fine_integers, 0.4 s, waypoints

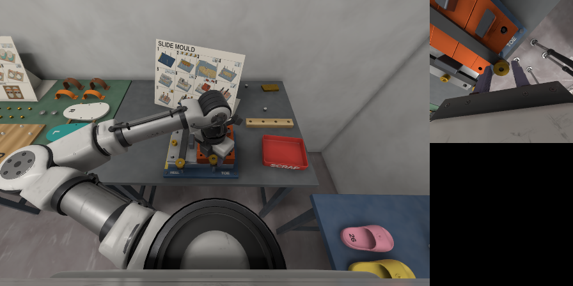R 536 4 109, 1 1 -100, -63 -77 -1, 43. Base. Head 0 54. Camera 243 0 605, 58 0 -81, 0 -100 0
53629,375,10938,-29482,10559,-69,4274,0,0,0,9,9487

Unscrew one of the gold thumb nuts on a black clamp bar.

53646,364,10948,-29246,11244,-64,7,-9,19,2,-14,9482
